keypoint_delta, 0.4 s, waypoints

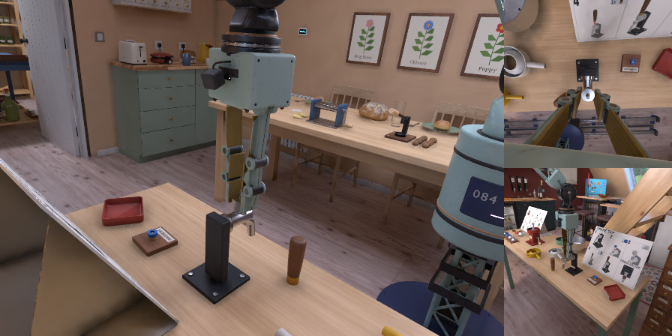R 0 260 522, 0 100 0, -61 0 79, 33. Camera 421, 3 37 93, 100 -7 0

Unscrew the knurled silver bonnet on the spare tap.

R500500500483500529516500471
